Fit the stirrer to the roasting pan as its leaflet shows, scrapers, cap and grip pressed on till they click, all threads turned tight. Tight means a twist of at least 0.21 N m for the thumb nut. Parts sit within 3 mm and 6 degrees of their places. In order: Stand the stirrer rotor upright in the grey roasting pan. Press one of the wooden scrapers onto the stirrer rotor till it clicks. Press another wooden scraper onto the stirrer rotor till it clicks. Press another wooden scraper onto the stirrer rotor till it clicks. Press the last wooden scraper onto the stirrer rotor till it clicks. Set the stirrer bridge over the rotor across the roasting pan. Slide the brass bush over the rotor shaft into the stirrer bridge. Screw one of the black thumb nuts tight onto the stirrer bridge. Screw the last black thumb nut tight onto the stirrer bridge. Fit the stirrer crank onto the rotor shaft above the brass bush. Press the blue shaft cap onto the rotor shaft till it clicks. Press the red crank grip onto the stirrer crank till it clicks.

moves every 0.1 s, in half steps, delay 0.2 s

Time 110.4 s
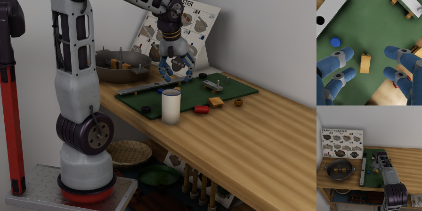C522 R519638651516595528595492470044t518470646i518530646m482531646r482470646e446547571

hold
hold
hold
R495516504499496498500t500503500i500497500m500497500r500503500
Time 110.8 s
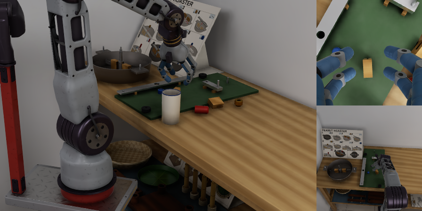C522 R520639651517591537591501458044t518470646i518530646m482531646r482470646e443547569

R492528506499494498500t500504500i500495500m500495500r500505500
R495532504t500504500
R498530501500498500500t500504499i500494499m500494499r500506499
R500526500t500513496i500482494m500482494r500519494
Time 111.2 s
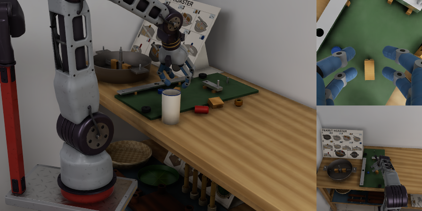C522 R519644652516592537592500460037t518473646i518526646m482527646r482473646e445547570

R500518500t500501500i500498500m500498500r500502500
R499510498i500505502m500504502r500496502
Rm500509503r500490503
Ri500505501r500495501
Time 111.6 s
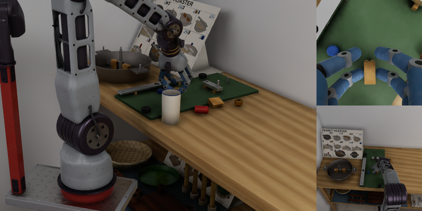C522 R519648652516592537592500461026t518478645i518520645m482521645r482480646e446547572

hold
Rm500490500r500510500
Rm500482494r500518494
Rm500482494r500518494
Rm500483492r500517492
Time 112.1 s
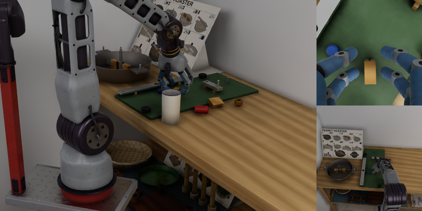C522 R519648652516592537592500461033t518475646i518525646m482521647r482480647e446547572

Rm500483492r500517492
hold
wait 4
R500490500
R500476503500498500500
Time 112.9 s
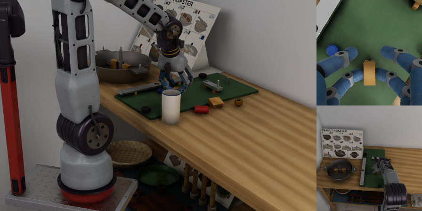C522 R519648652516592537592500461033t518475646i518525646m482514644r482486644e446547572

R491444512500486500500
R479416526500474500500
R465416547500466500500
R453432563500460500500
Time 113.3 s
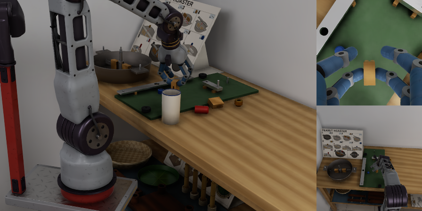C522 R517639654514591538594500467033t518475646i518525646m482514644r482486644e445547570

R444448575500458500500
R440460583500456500500
R438476587501456502500
R437486588501456502500
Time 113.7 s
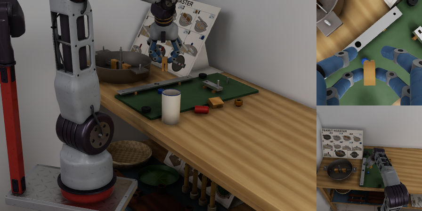C522 R504624670501592540600499501033t518475646i518525646m482514644r482486644e447547571

R437496588501456502500
R435506590501456502500
R437520588501456502500
R440532583501456502500
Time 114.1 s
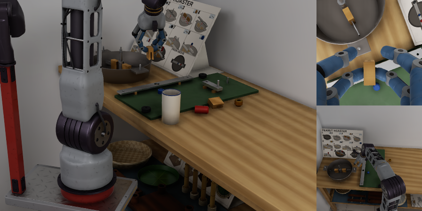C522 R490623689487592538594499533033t518475646i518525646m482514644r482486644e455547583

R450546570500458500500
R461556555500464500500
R477554535501474502500
R489544516501484502500
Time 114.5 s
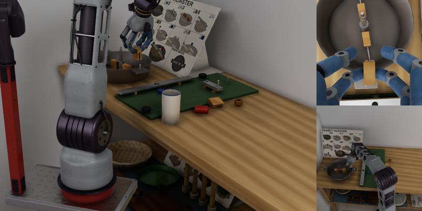C522 R479630703477592533581499558033t518475646i518525646m482514644r482486644e459549595

R498526504
hold
R500500500
hold
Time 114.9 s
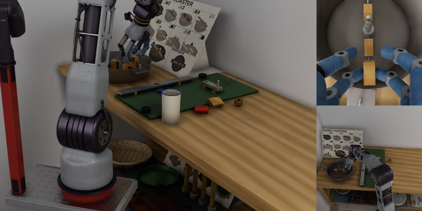C522 R477638707473591531575500566033t518475646i518525646m482514644r482486644e462550603

R500502500
R499514498
R499526498500498500500
R497530500
R500526500
R500524500
